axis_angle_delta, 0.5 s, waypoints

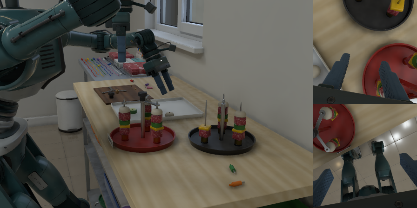R 346 -69 333, 0 0 -100, 0 -100 0, 110. L 505 178 160, 40 -25 -88, -54 -84 0, 50. Base. Camera 369 -1086 499, 7 95 -30, 100 -7 0

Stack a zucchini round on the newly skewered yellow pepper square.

right position: 0.0 0.0 0.0; rotation: -0.80 -0.60 -0.04 0.1
left position: -10.4 15.0 -6.2; rotation: 0.02 0.15 -0.99 2.9
base: 0.0 0.0 0.0
